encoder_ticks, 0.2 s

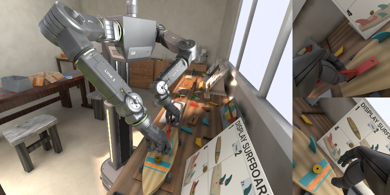R joints 98 56 -147 97 27 -6 68, 502 -309 140, 1 -1 -100, 87 50 0, 35, tips 13 15 105, 20 63 106, 5 63 105, -9 34 55, -19 34 49. L joints 76 -11 -122 79 58 -81 129, 421 -87 111, -16 3 -99, -89 -45 13, 3, tips 11 -29 105, 18 -43 103, 3 -46 105, -11 -46 102, -23 -61 92. Torso joints 900. Base. Camera 737 -643 517, -61 69 -39, 75 66 2
3166,2688,376,3146,2360,1976,2823,35,13,15,105,20,63,106,5,63,105,-9,34,55,-19,34,49,2913,1924,661,2948,2710,1124,3515,3,11,-29,105,18,-43,103,3,-46,105,-11,-46,102,-23,-61,92,900,0,0,2048

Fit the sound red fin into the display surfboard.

3166,2688,376,3146,2360,1976,2823,35,12,15,105,20,63,106,5,63,105,-9,34,55,-18,34,49,2908,1931,657,2953,2700,1132,3522,0,11,-46,99,18,-36,99,3,-44,104,-11,-44,101,-23,-61,92,900,0,0,2048
